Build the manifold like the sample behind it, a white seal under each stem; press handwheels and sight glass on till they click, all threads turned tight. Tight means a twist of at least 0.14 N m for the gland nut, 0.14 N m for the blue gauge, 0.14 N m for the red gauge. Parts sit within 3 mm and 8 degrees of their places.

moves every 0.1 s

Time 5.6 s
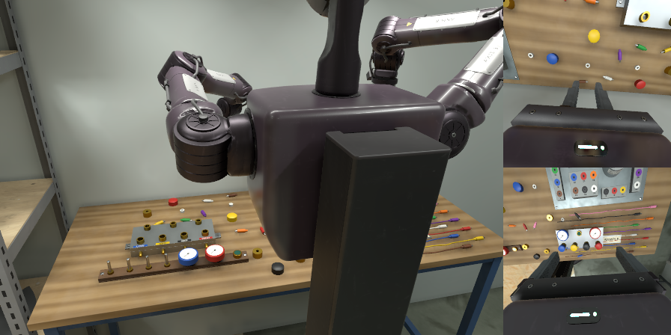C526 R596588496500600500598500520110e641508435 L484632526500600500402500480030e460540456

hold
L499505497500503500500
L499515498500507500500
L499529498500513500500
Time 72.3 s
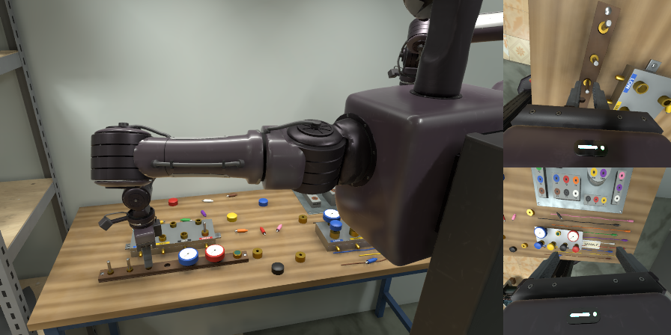C526 R620588505500600500593500537110e675508453 L431663437500600500463500593021e451557375

hold
hold
hold
hold
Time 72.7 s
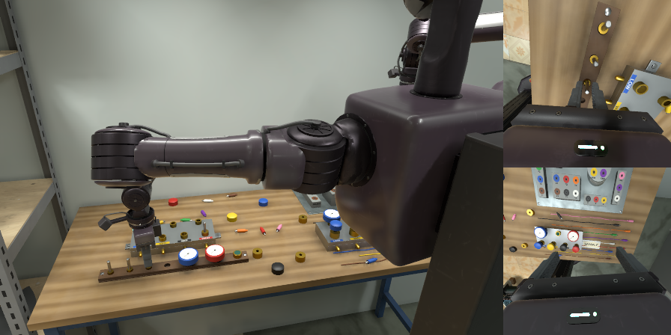C526 R620588505500600500593500537110e675508453 L431663437500600500463500593010e451557375

hold
hold
hold
L501493499
L502485500
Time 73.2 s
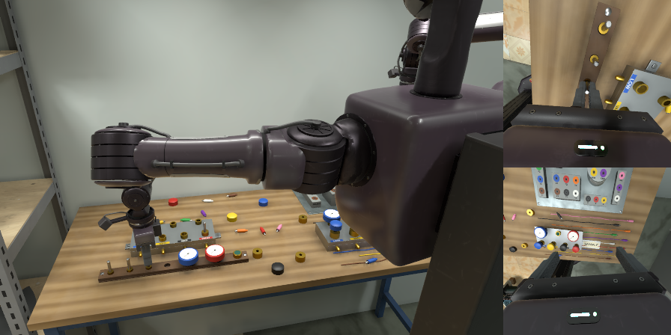C526 R620588505500600500593500537110e675508453 L431662437500600500463500593006e451557374

L503473501
L507464505
L517465515
L527470525
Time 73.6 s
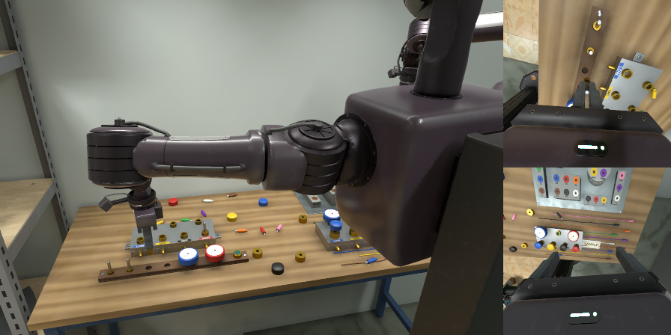C526 R620588505500600500593500537110e675508453 L434649441500600501463499593006e451555373

L535479532
L538485535
L535490533
L530494527
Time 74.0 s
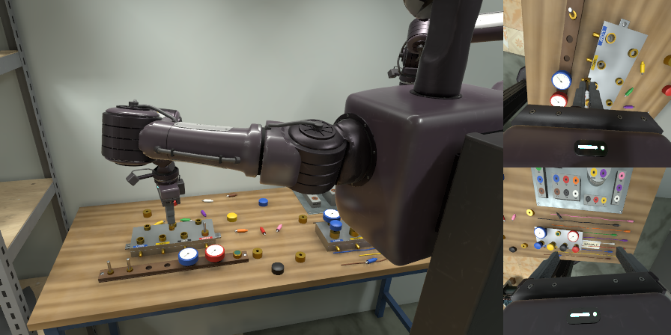C526 R620588506500600500593500537110e675508453 L446642458500600500463500593006e452552388

L521503518
L512512510e508501519
L505514504
L502510501
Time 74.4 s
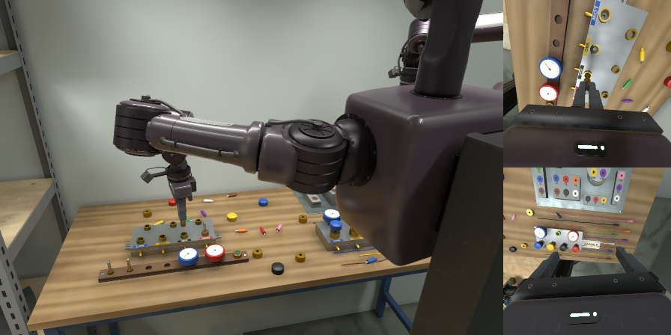C526 R620588505500600500593500537110e675508453 L451646465500600500463500593006e453552395

L501505499
hold
L500499499
hold
hold
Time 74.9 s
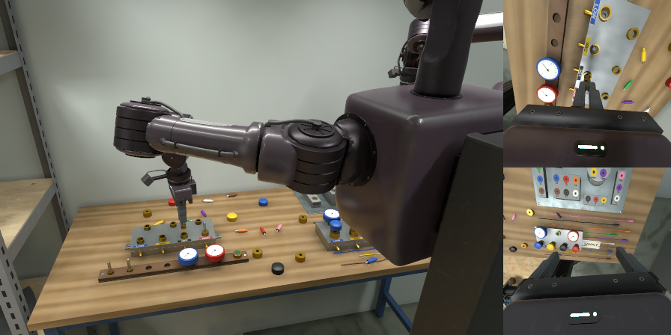C526 R620588505500600500593500537110e675508453 L451647465500600500463500593006e453553396

hold
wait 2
L500505499
L500510499
L500513499
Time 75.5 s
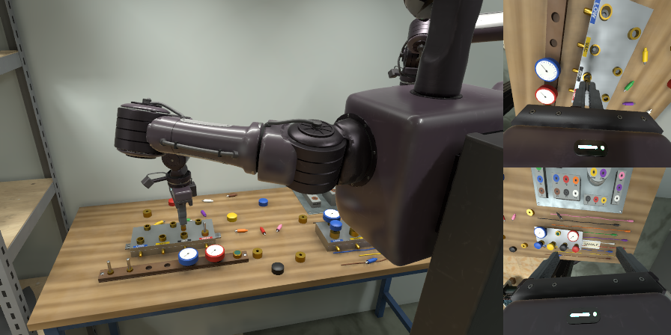C526 R620588505500600500593500537110e675508453 L451650465500600500463500593006e453553396

L500513499
L500512498
L500511498
L500509499
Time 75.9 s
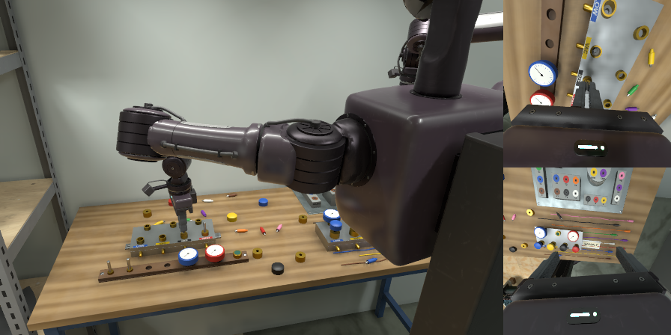C526 R620588505500600500593500537110e675508453 L451656465500600500463500593006e453556397

L501508499
hold
L501505499
hold
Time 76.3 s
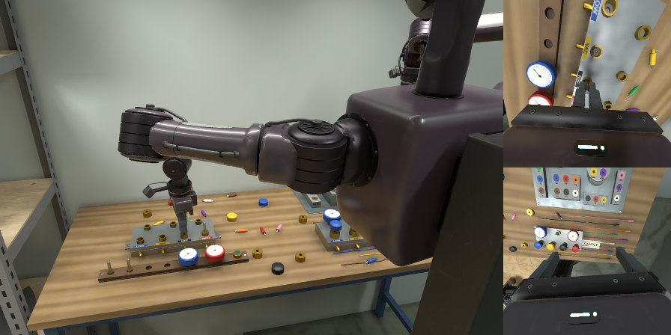C526 R620588505500600500593500537110e675508453 L451657465500600500463500593006e454556398

hold
L500502499
L500500499500500500515
L500499499
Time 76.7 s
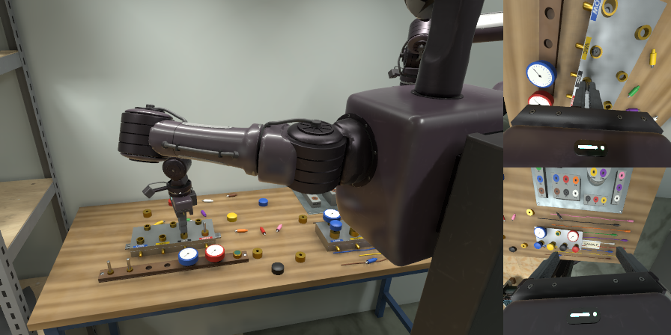C526 R620588505500600500593500537110e675508453 L451657465500600500463500593006e454556398

hold
hold
L501499499
hold
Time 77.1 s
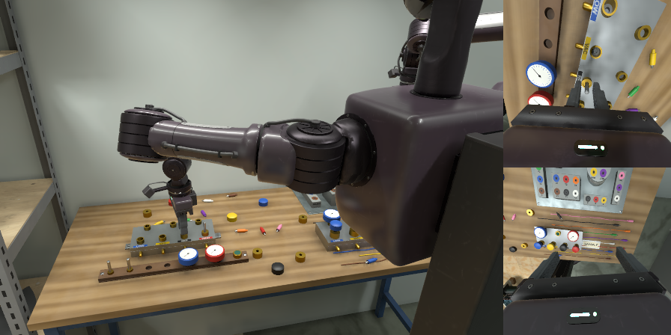C526 R620588505500600500593500537110e675508453 L451657465500600500463500593021e454556398

hold
hold
L500492499
L499484498
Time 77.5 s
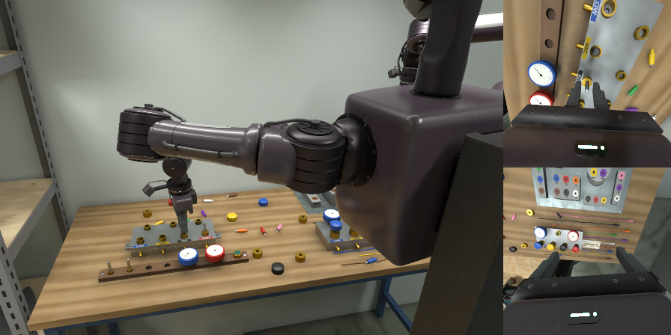C526 R620588505500600500593500537110e675508453 L451654465500600500463500593021e454556397

L496474495
L489470490
L475479482e493490481
L461492473
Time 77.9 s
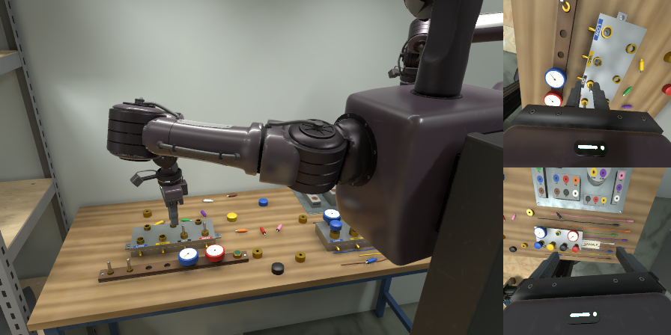C526 R620588505500600500593500537110e675508453 L444645458500600500463500593021e452552390

L453500468
L451503466
L453503468
L458504471
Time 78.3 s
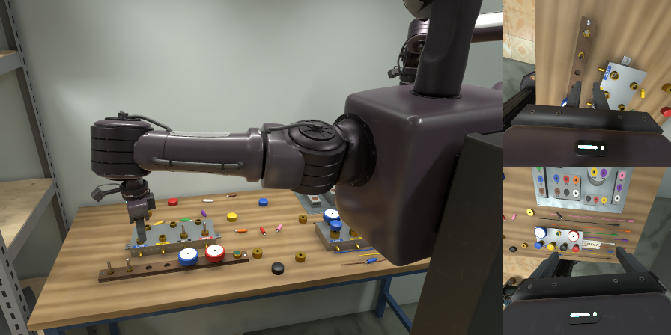C526 R620588505500600500593500537110e675508453 L425646441500600500463500593021e451554376

L469511478
L481517486
L491517493
L498512498
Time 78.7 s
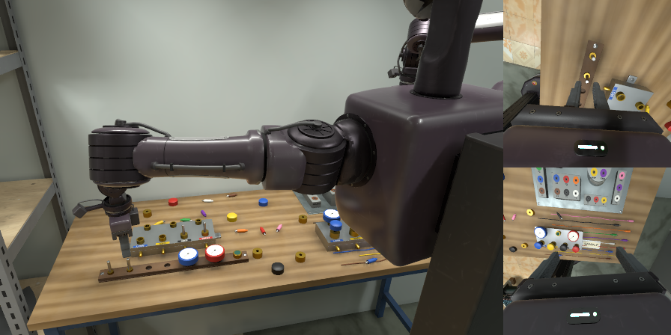C526 R620588505500600500593500537110e675508453 L419653434500600500463500593021e451556373

L501505499
L502500499
hold
hold
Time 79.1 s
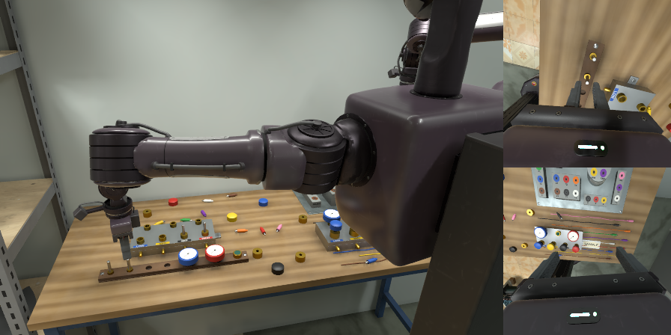C526 R620588505500600500593500537110e675508453 L419654434500600500463500593021e451556374

hold
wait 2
L501504499
L501509499
L502515499
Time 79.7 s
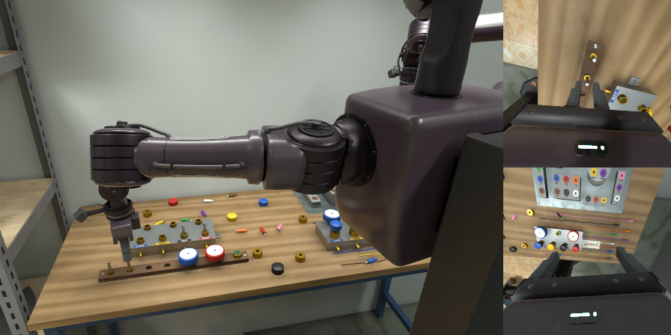C526 R620588505500600500593500537110e675508453 L419656434500600500463500593021e451557374

L502517500
L501514499
L501508499
L501503499501501500500
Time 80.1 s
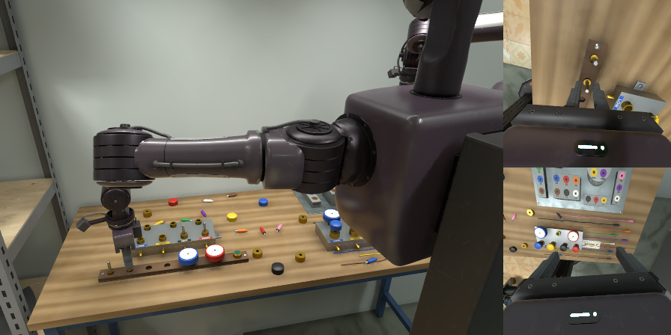C526 R620588505500600500593500537110e675508453 L419663435500600500463500593021e451559376

L501500499
L501499499500500500500
L501499499500500500478
hold
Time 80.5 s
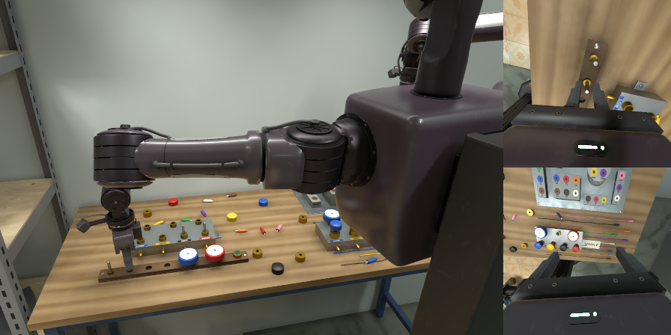C526 R620588505500600500593500537110e675508453 L419663434500600500464500593021e451559376

hold
hold
hold
hold
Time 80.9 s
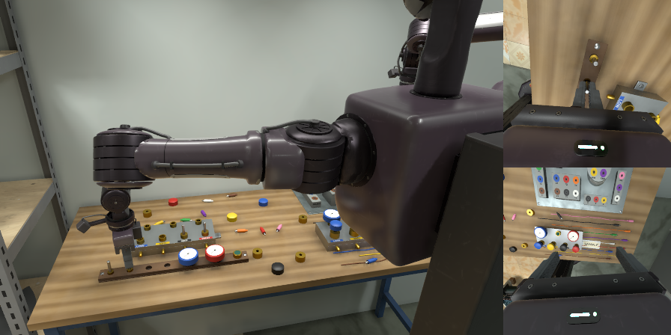C526 R620588505500600500593500537110e675508453 L419663434500600501464500593006e451559376

hold
hold
L501491499
L502481500
L506469505e501489499
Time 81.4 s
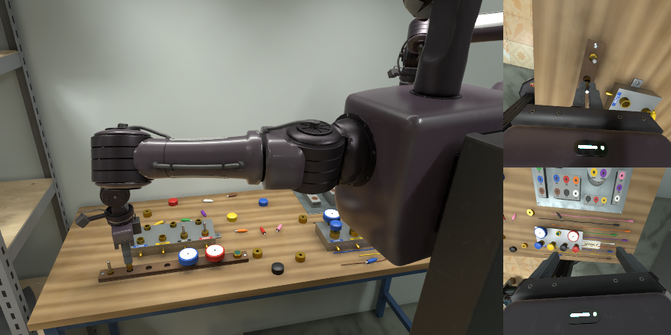C526 R620588505500600500593500537110e675508453 L419658435500600501464500593006e451558375

L512460512
L523463525
L533473535
L536480539
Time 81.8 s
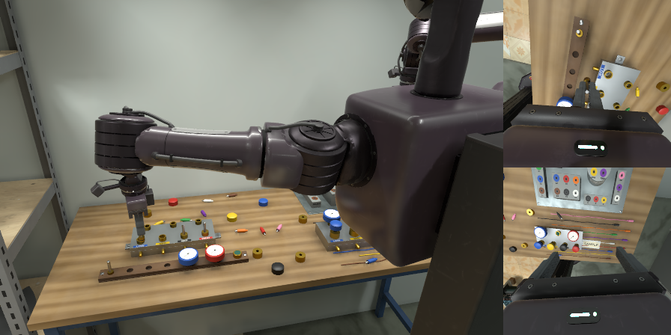C526 R620588505500600500593500537110e675508453 L428644449500600501464499593006e451553380

L534487537
L527499528
L518509518
L509513508
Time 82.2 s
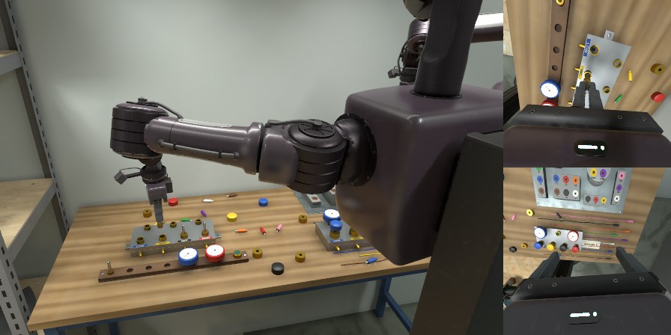C526 R620588505500600500593500537110e675508453 L436645462500600500464500593006e453552393

L503511501
L500506499
hold
hold
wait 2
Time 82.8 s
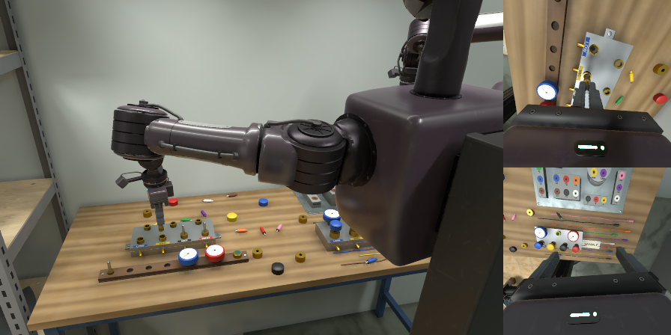C526 R620588505500600500593500537110e675508453 L436647462500600501464500593006e453553394

hold
hold
L501505499
L501511499500499500500
L501513499
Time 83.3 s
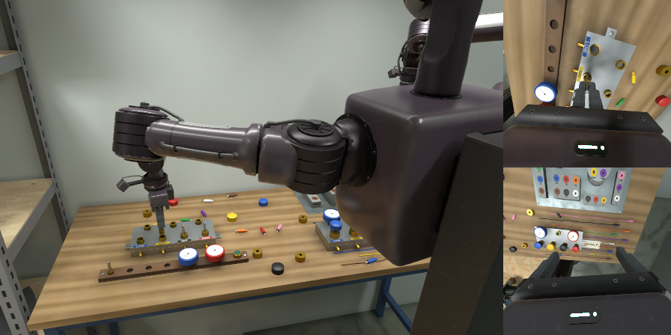C526 R620588505500600500593500537110e675508453 L436651462500600500463500593006e453555395

L501512499e502502506
L501512498
L501511499
L501510499
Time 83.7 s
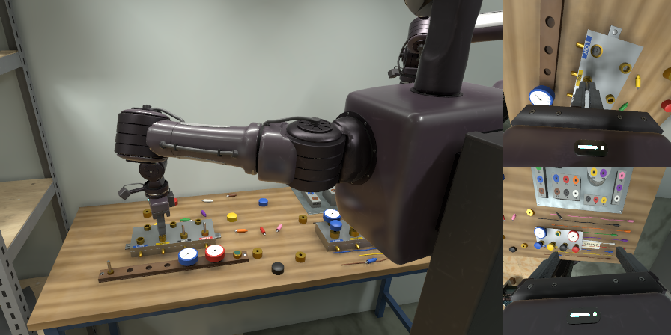C526 R620588505500600500593500537110e675507454 L436656462500600500463500593006e453556396

L501507499
hold
L500505499
hold
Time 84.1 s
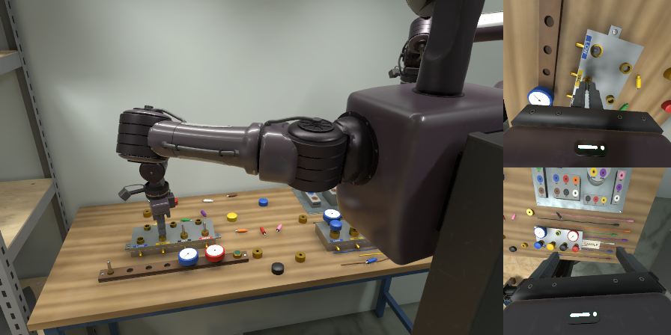C526 R620588505500600500593500537110e675507454 L436657462500600500463500593006e453556397

hold
L500502499
L500500499500500500515
L500499499
hold
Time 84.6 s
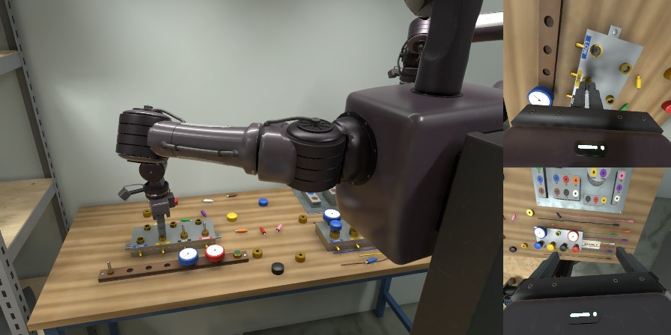C526 R620588505500600500593500537110e675507454 L436657462500600500463500593006e453556397

hold
hold
hold
hold
